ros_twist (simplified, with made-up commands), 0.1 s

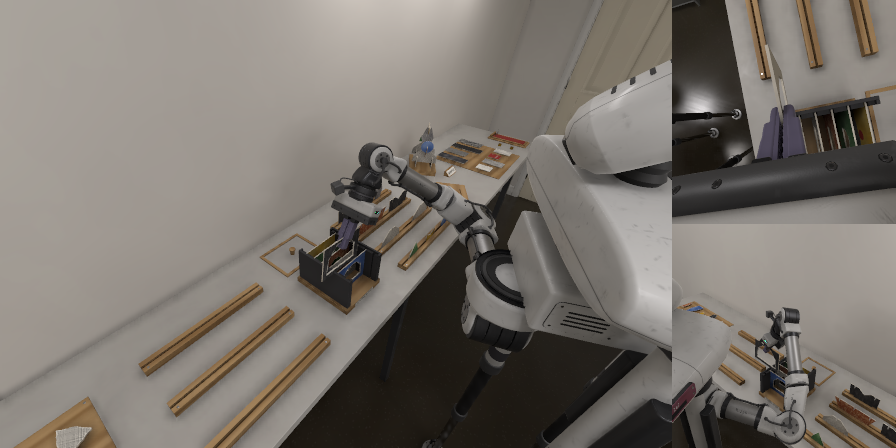R 573 -157 239, 21 45 -87, 91 -42 0, 2. Base. Camera 444 440 753, 19 -78 -60, -96 -26 3

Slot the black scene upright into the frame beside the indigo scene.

twist: {linear: {x: -0.109, y: -0.158, z: -0.029}, angular: {x: 0.00, y: 0.00, z: 0.00}}
gripper: {position: 0.000}
cmd_vel: {linear: {x: 0.000, y: 0.000}, angular: {z: 0.00}}
